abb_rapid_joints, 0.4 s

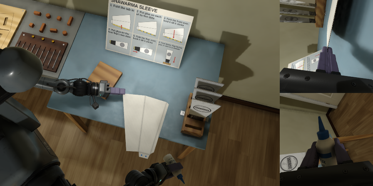R joints -8 73 -52 128 54 -55 -59, 408 -407 916, 78 -32 -54, -60 -14 -79, 39. L joints 1 34 -49 103 7 -8 109, 467 38 851, 74 -61 -27, -15 24 -96, 0. Torso joints 456. Base. Camera 233 -379 2091, 22 27 -94, 76 -65 0
T_ROB_R: MoveAbsJ [-7.8,73.3,-51.7,128.5,54.2,-55.2,-58.9], vmax, fine, tool0;
T_ROB_R: g_MoveTo 38.7;
T_ROB_L: MoveAbsJ [1.5,33.6,-49.1,103.5,6.8,-8.0,109.5], vmax, fine, tool0;
T_ROB_L: g_MoveTo 0.0;
Set_torso [456.5];
Set_base [0.0,0.0,0.0];

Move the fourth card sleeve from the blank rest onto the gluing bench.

T_ROB_R: MoveAbsJ [-7.8,73.4,-51.7,128.5,54.2,-55.2,-58.7], vmax, fine, tool0;
T_ROB_R: g_MoveTo 1.0;
T_ROB_L: g_MoveTo 40.0;
